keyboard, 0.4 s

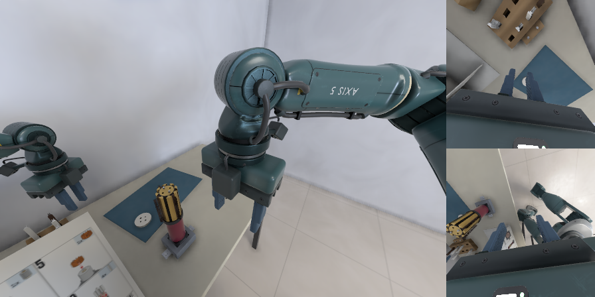R 23 226 174, -1 100 0, 80 1 -60, 64. L -427 348 301, 1 100 0, 2 0 100, 24. Base. Head -9 29. Camera 530, 0 49 87, 100 0 0

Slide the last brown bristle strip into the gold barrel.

L> a89 f35 w12 e18
